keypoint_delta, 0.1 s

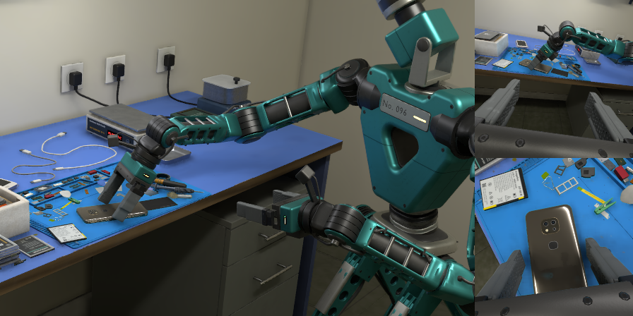R -212 777 1665, -48 84 -26, -48 0 88, 88. L 111 640 1447, -69 18 70, 71 -1 70, 94. Camera 1559, 4 35 93, 100 -10 0

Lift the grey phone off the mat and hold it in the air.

R500504500 L500500500
